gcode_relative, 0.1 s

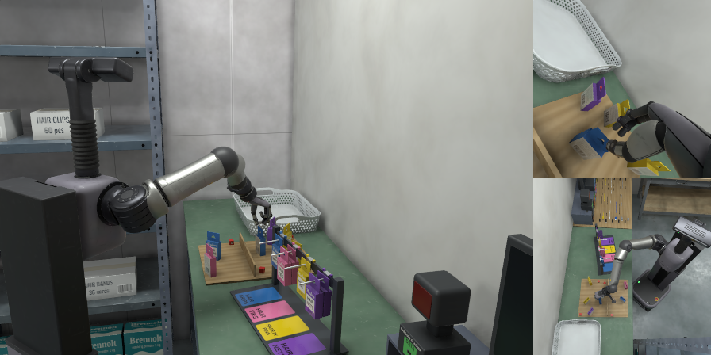R 637 -181 137, 0 0 -100, 83 -56 0, 15, tips 12 26 105, 20 53 105, 5 53 105, -8 34 56. Base. Camera -660 -1033 721, 81 52 -26, 54 -84 1

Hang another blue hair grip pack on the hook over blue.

G91 G1 X0.0 Y0.0 Z0.0 A0.0 B0.0 C0.0 S15.0
